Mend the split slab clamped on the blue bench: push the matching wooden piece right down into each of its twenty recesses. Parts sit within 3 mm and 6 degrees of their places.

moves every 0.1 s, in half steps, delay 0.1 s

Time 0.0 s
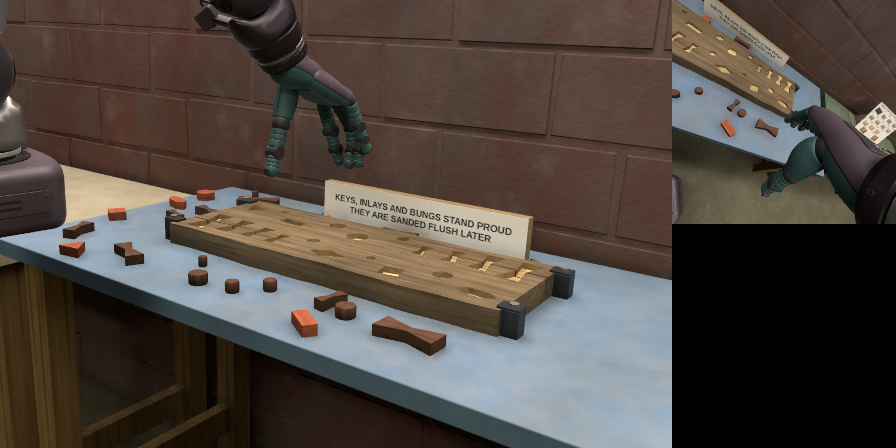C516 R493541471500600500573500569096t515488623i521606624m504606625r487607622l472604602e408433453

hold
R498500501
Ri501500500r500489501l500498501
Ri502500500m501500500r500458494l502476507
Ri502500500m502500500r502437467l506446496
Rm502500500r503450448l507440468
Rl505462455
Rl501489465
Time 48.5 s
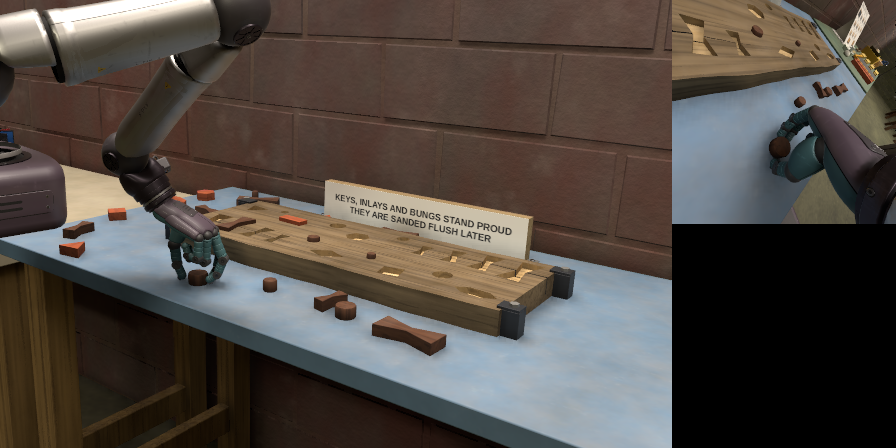C516 R444606549500600500599500489033t515522624i524569626m506571625r490540566l478540559e465496507

Rt500504500i500493500m500495500
Rt500499500i500498499m500495500
Rt500502500i500496499m500499500
Rt501514497i499492498m500496498r500500499l501500499
Rt502527492i498487496m500491496r500500497l501500498
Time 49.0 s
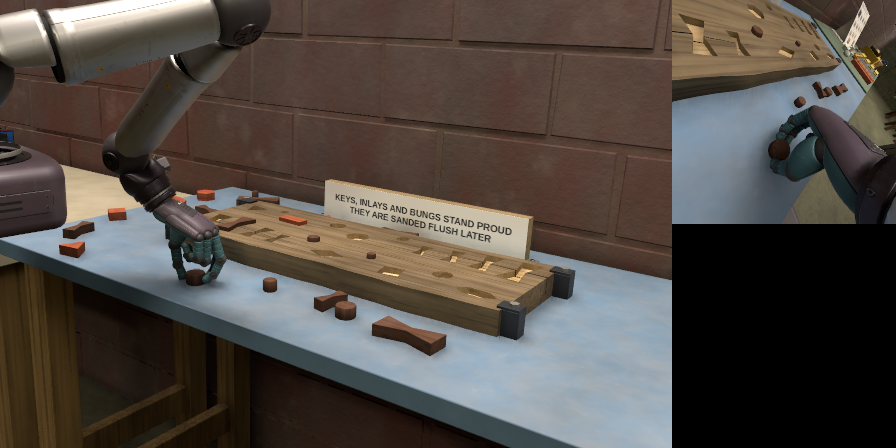C516 R444606549500600500599500489029t515522625i524565626m506566625r490540566l478540559e466496507

Rt503534488i497483494m499487494l501500497
R499484498t504532489r500500497
R499460498i497482494m499486494r500500497l500500498
R508428506r500500497l500500498
R518404517r500500497l500501498e493430460
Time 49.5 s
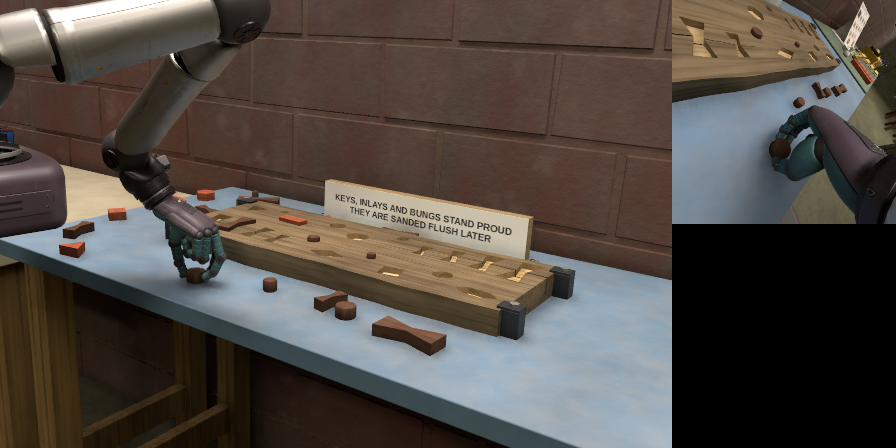C516 R444603549500600500599500488025t514525624i524565626m505565625r490540561l479540555e465491506

R538402536500496500500
R557418555500486500500r500501497l500501498
R574444574500478500500
R586468585500474500500e502490482
R590484592500474500500r500501498l500501498e507510496
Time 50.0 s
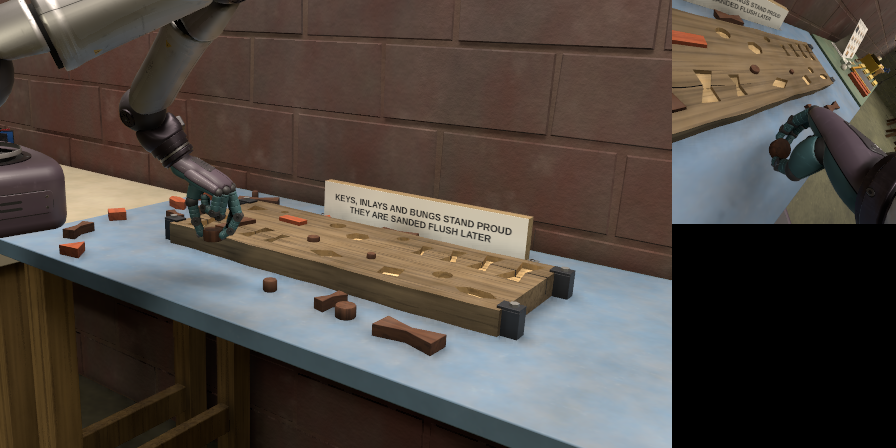C516 R454586559500600500600500496025t514525624i524565626m505565625r490541558l478541553e464481499

R595494592502476499500e510522503
R595498592502476499500e508526512
R595498592502478499500r499502499e508532516
R593500593502476499500
R594500595502476499500
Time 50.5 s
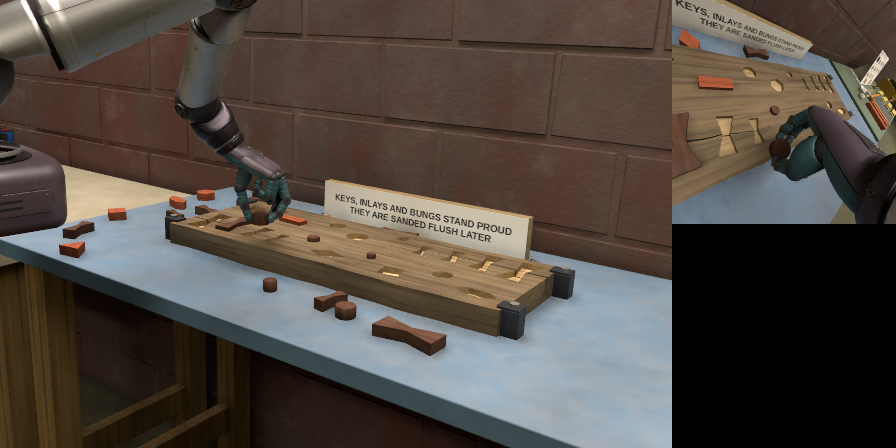C516 R473585578499600500599501513025t514525624i524565626m505565625r490543556l478542551e465486501

R594500595502476499500
R596498594502478499500
R593498593502478499500
R592500591502478499500e497566546
R586500585501478497500
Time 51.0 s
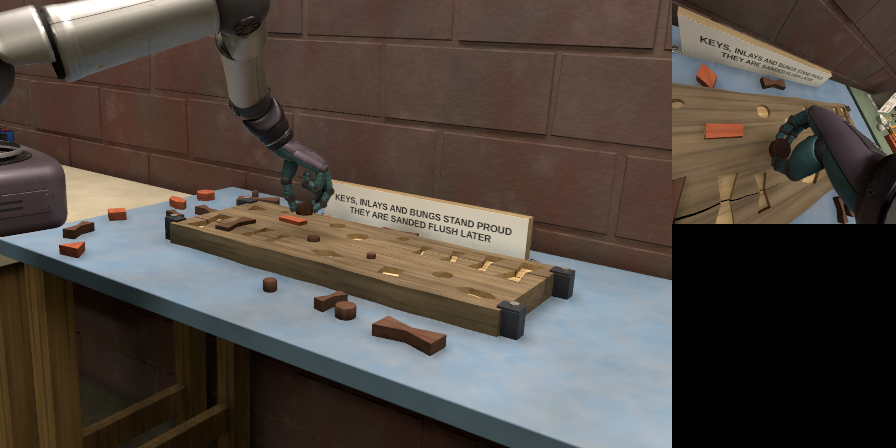C516 R493585598499600500596501529025t514525624i524565626m505565625r490543555l478542551e465496508

R574500574501480497500
R554500553501486497500
R529500530502492499500
hold
hold
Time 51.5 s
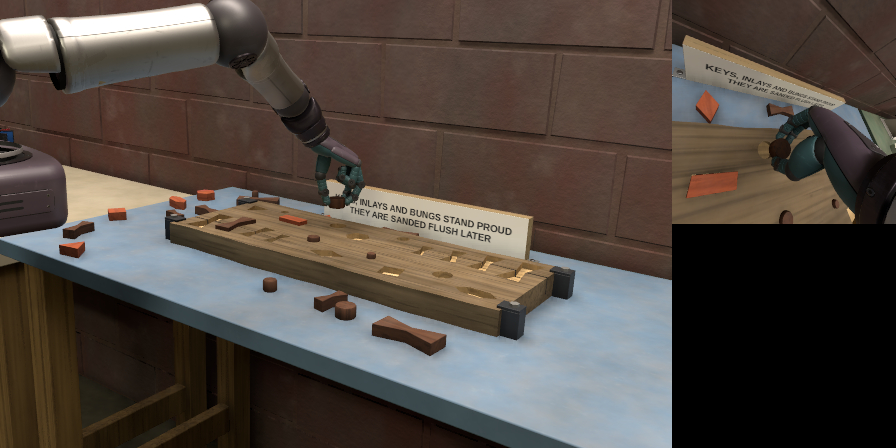C516 R505585611500600500592500539025t514525624i524565626m505565625r490543555l478542551e463504515

hold
hold
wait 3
R500524500
R501548502503500501500
R501562502
